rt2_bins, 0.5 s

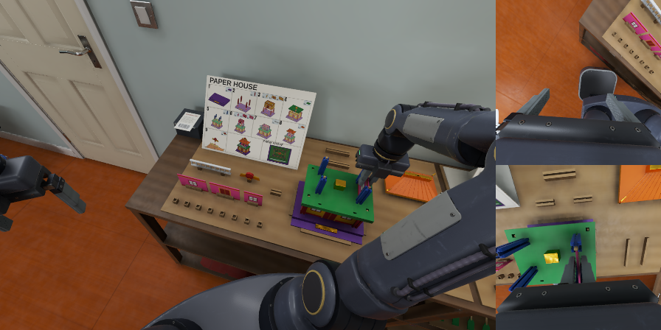R 301 -456 193, 0 0 -100, -55 -83 0, 11. L 324 278 362, 0 0 -100, 0 -100 0, 110. Base. Camera 44 -22 727, 60 -18 -78, -29 -96 0

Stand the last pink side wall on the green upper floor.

0 128 128 139 128 128 128 195 128 128 128 128 128 128 0 128 128 128
